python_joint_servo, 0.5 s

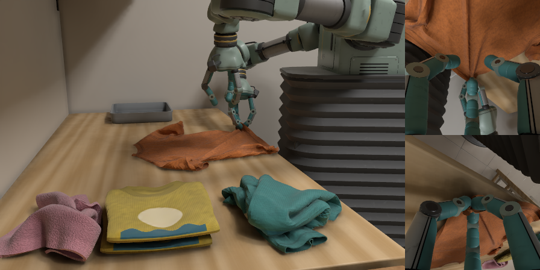R joints 69 36 -82 128 107 -91 6, 345 -45 26, -10 36 -93, -33 87 37, 1, tips 0 -10 145, 7 2 143, -7 5 144. L joints 99 39 -94 125 -110 92 69, 394 104 130, 0 -18 -98, 98 18 -3, 39, tips 0 27 147, 24 -14 146, -23 -14 147. Torso joints 263. Base. Camera 363 1135 289, 9 -97 -24, -100 -9 0
right.servo_j([1.212, 0.624, -1.426, 2.230, 1.871, -1.583, 0.105])
right.gripper.move(0.001)
right.move_thumb(0.000, -0.010, 0.145)
right.move_index(0.007, 0.002, 0.143)
right.move_middle(-0.007, 0.005, 0.144)
left.servo_j([1.731, 0.673, -1.640, 2.187, -1.924, 1.607, 1.213])
left.gripper.move(0.039)
left.move_thumb(0.000, 0.027, 0.147)
left.move_index(0.024, -0.014, 0.146)
left.move_middle(-0.023, -0.014, 0.147)
torso.move(0.263)
base.move(0.000, 0.000, 0.000)

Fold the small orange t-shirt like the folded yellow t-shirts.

right.servo_j([1.211, 0.624, -1.426, 2.230, 1.869, -1.583, 0.102])
right.gripper.move(0.021)
right.move_thumb(0.000, 0.012, 0.130)
right.move_index(-0.019, -0.011, 0.122)
right.move_middle(0.019, -0.011, 0.123)
left.servo_j([1.732, 0.607, -1.647, 2.083, -1.927, 1.613, 1.191])
left.move_thumb(0.000, 0.028, 0.147)
left.move_middle(-0.023, -0.013, 0.147)
